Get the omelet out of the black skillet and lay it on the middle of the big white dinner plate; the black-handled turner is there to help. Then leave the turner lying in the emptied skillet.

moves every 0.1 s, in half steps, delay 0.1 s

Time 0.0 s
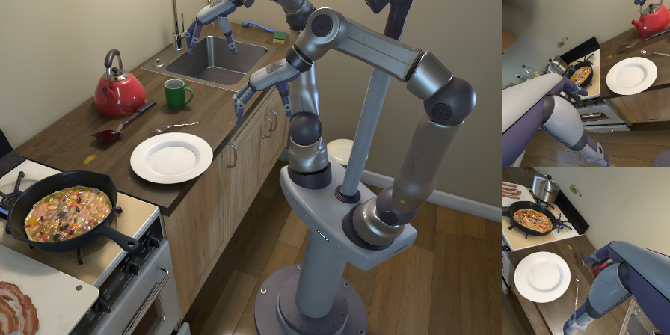C541 R476619522500600500400500494105t516488636i528615637m505616638r482616634 L513629454501600500600499506105t517512636i528385637m506384638r482384634

hold
Rt508504502i500504499m500501500
Rt541529501i502517492m500512499r500505499
Rt563562486i503527485m500527494r498516494
Rt555590463i504537472m500542482r497530486
Rt512596448i503526478m500539477r497530483
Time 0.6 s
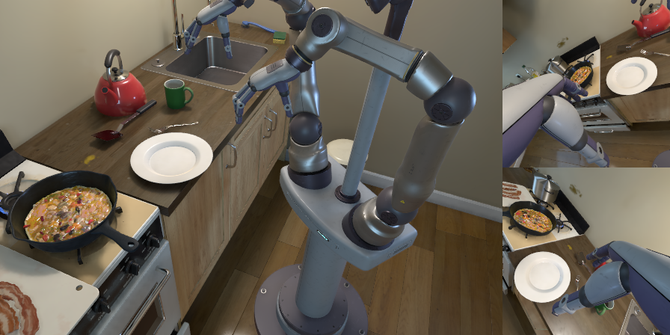C541 R476619522500600501400500494091t571528631i531636627m505635635r481626631 L513629454501600500600499506105t517512636i528385637m506384638r482384634

Rt484567460m500523484r497527479
Rm500509492r499511490
Rt487510496i500498502m500501499r500505495
Rt495493506i497473522m500475517r501489510
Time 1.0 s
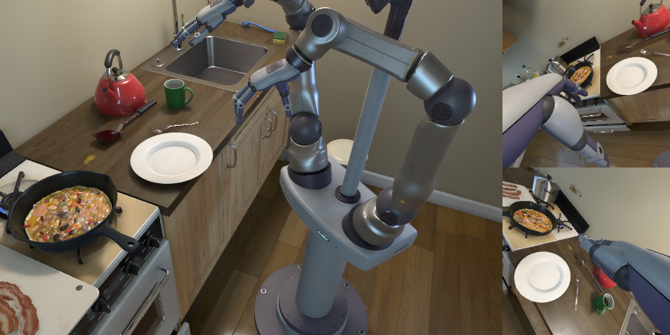C541 R476619522500600500400500494036t569609585i533656608m506666616r478656611 L513629454501600500600499506105t517512636i528385637m505384638r482384634

Rt491477513i493437533m500421524r505447525
Rt480461512i491412525m500389499r509398507
Rt468452500i493427508m500401466r509393471
Rt470461493i496458497
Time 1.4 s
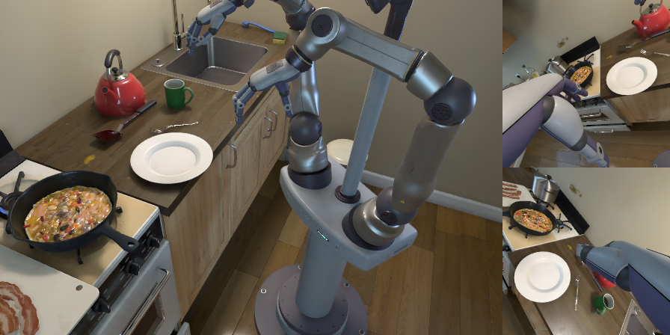C541 R476619522500600501400500494000t551583598i525583642m505571633r486578633 L513629454501600500600499506105t517512636i528385637m505384638r482384634

Rt479476495i499485497
Rt490490495m500495491r500494490
Rt496497497r500497491
R494504501500502500500t498497497i500498499
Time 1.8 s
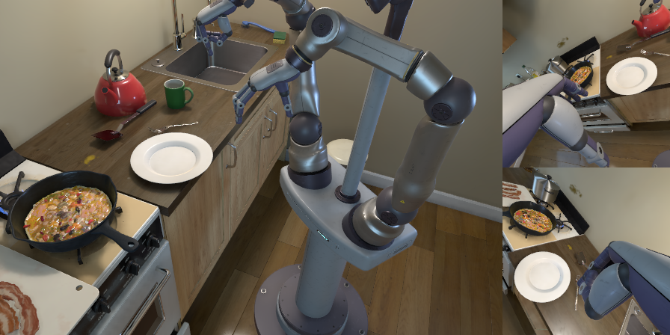C541 R476619522500600501400500494000t525551591i523557639m506537600r489533595 L513629454501600500600499506105t517512636i528385637m506384638r482384634

R486510503500504502500t498498498i500495498
R471522506501508504500
R453534510504512507500i500496499
R431546512504518511500i500499500
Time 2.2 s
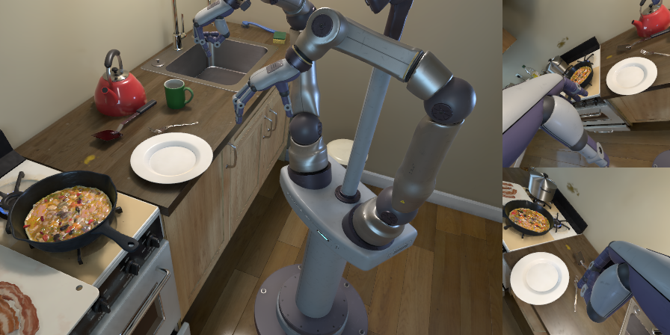C541 R471622523499600501400499499000t524549588i522552637m505536598r489531588 L513629454501600500600499506105t517512636i528385637m505384638r482384634

R413558514505524513500
R404568518505528513500
R398572519505528515500
R396572519506528517500
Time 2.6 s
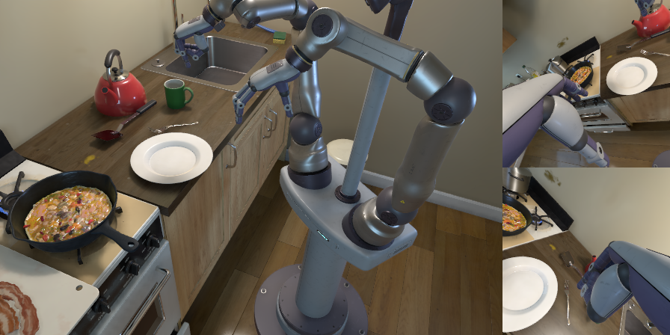C541 R455633526492600505401491514000t524549588i522552637m505536598r489531588 L513629454501600500600499506105t517512636i528385637m506384638r482384634

R397574517506530517500
R397574517506530517500
R397574517506528517500
R397572517506528517500
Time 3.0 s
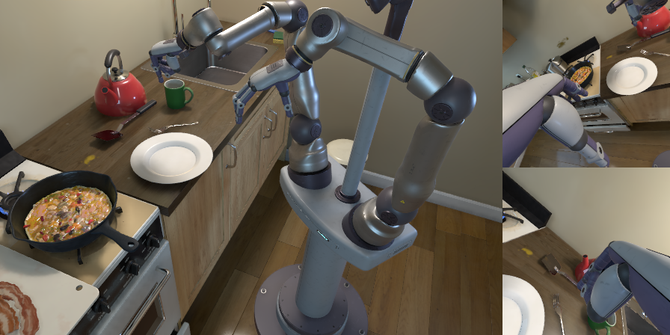C541 R429651531482597513410478537000t524549588i522552637m506536598r489531588 L513629454501600500600499506105t517512636i528385637m506384638r482384634

R397572517506528517500
R395574517505528515500
R395574517505528515500
R406572517505526515500
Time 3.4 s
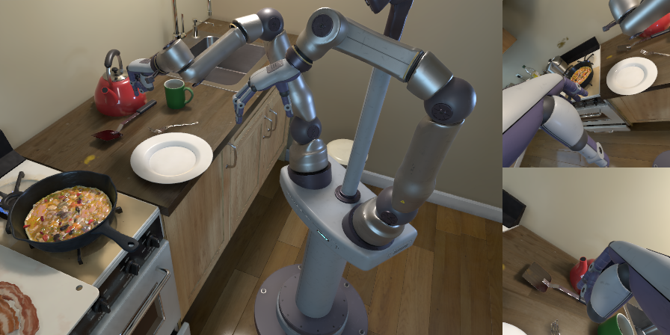C541 R407667535476595521422468554000t524549588i522552637m506536598r489531588 L513629454501600500600499506105t517512636i528385637m505384638r482384634

R418568519505520513500
R433564522504514509500
R448564523504510507500
R460560525
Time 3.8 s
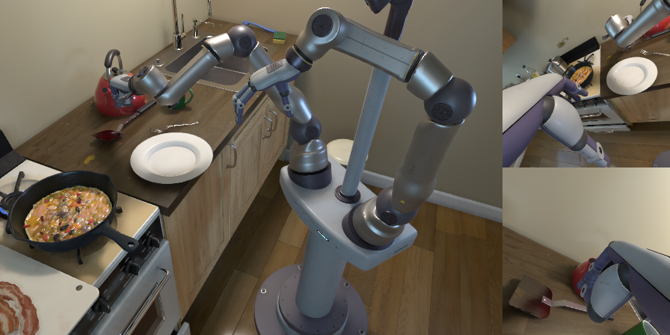C541 R391679539472592527432461562000t524549588i522552637m506536598r489531588 L513629454501600500600499506105t517512636i528385637m506384638r482384634

R468554523
R474548522
R481540518
R486530513
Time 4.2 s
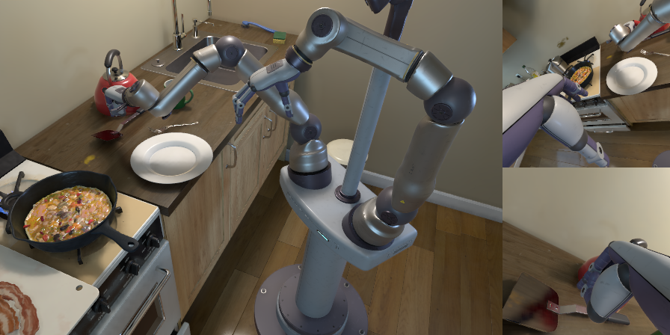C541 R384691544471591528434459563000t524549588i522552637m505536598r489531588 L513629454501600500600499506105t517512636i528385637m505384638r482384634

R492518510
R497508505
hold
hold
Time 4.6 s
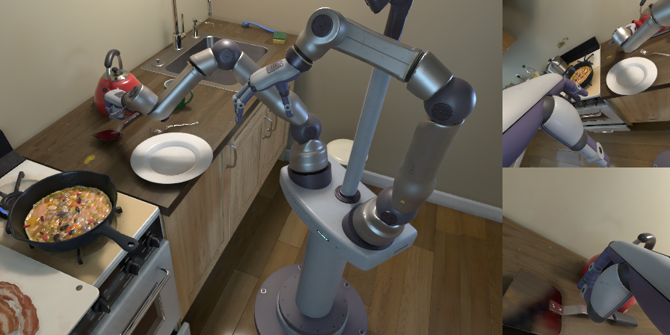C541 R382696547471591528434459563000t524549588i522552637m505536598r489531588 L513629454501600500600499506105t517512636i528385637m505384638r482384634

hold
R500502500
R500508500
R500512502
R500512502
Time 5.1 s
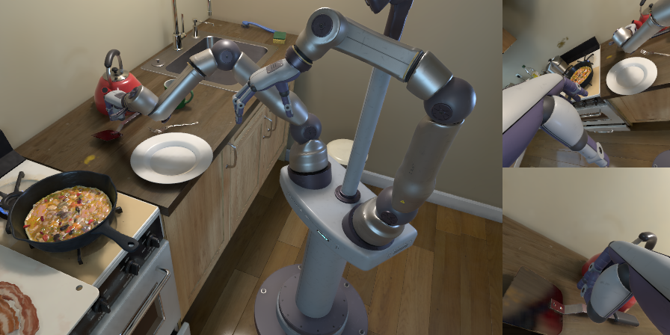C541 R382697547471591528434459563000t524549588i522552637m505536598r489531588 L513629454501600500600499506105t517512636i528385637m506384638r482384634

R502510502
R502512502
R500512502
R500510502
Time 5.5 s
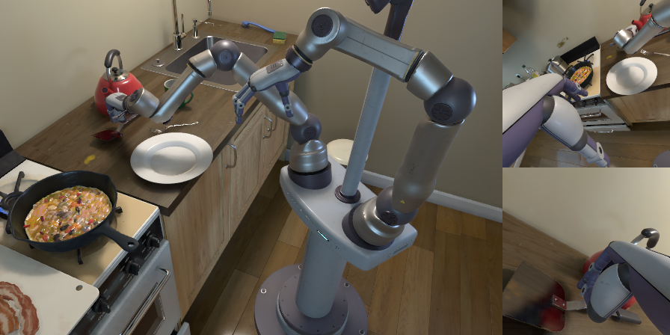C541 R382700547471591528434459563000t524549588i522552637m506536598r489531588 L513629454501600500600499506105t517512636i528385637m506384638r482384634

R502510502
R502512502
R500512502
R500510502
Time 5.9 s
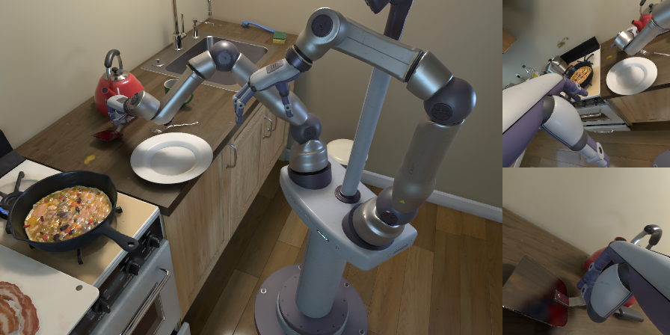C541 R382702548471591528434459563000t524549588i522552637m506536598r489531588 L513629454501600500600499506105t517512636i528385637m506384638r482384634

R500512500
R500512500
R500512500
R500512500
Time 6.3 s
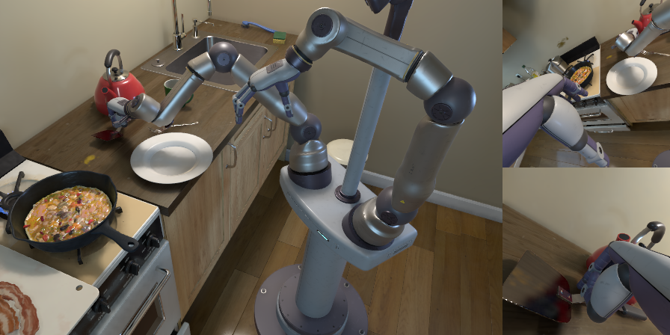C541 R382704548471591528434459563000t524549588i522552637m505536598r489531588 L513629454501600500600499506105t517512636i528385637m505384638r482384634

R500512500
R500512500
R500500500
hold
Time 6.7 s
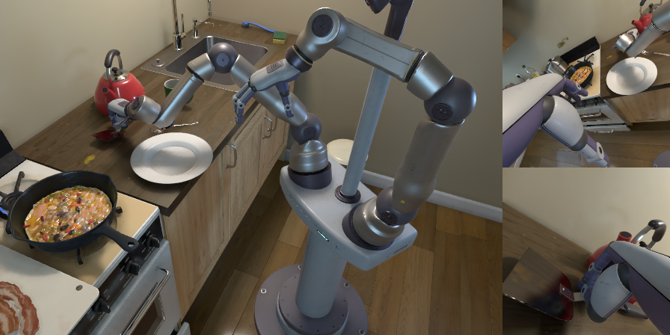C541 R382705548470591528434459563000t524549588i522552637m505536598r489531588 L513629454501600500600499506105t517512636i528385637m505384638r482384634

hold
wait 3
R501500496
R500502492
R501502485
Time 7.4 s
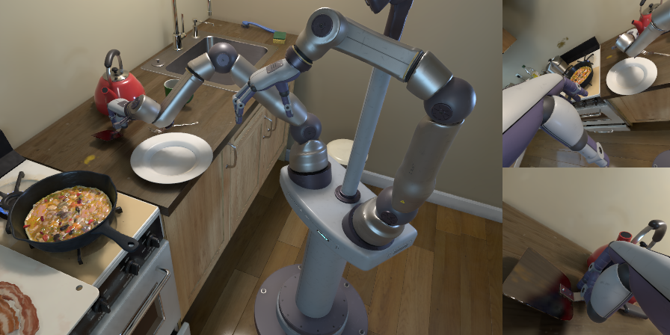C541 R383705547471591528434459563000t524549588i522552637m505536598r489531588 L513629454501600500600499506105t517512636i528385637m506384638r482384634

R503500477
R505500462
R506500450
R506500440
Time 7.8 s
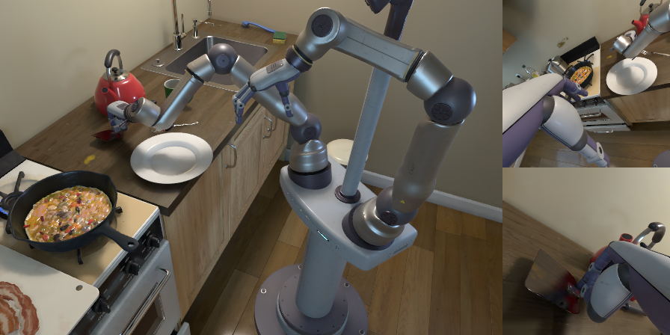C541 R383705541471591528434459563000t524549588i522552637m505536598r489531588 L513629454501600500600499506105t517512636i528385637m506384638r482384634

R508502437
R507502435
R507500435
R507500435
